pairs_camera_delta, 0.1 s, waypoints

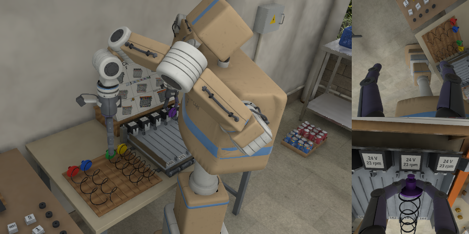R -28 -37 1858, -5 85 52, 73 -32 60, 16, tips 0 -16 145, 0 17 146. L -202 56 992, -9 83 55, -23 -55 80, 126, tips 0 75 146, 0 -74 147. Base. Camera 1105, 9 -83 -55

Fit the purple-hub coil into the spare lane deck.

R: position x=-1 y=+8 z=+3 rotation rx=-0.4 ry=+0.2 rz=-0.4 grip=-14 thumb thumb_x=+0 thumb_y=+34 thumb_z=-20 index index_x=+0 index_y=-48 index_z=-35 | L: position x=+0 y=-1 z=+0 rotation rx=+0.0 ry=+0.0 rz=+0.1 | base forward=+0 left=+0 turn_left=+0.0
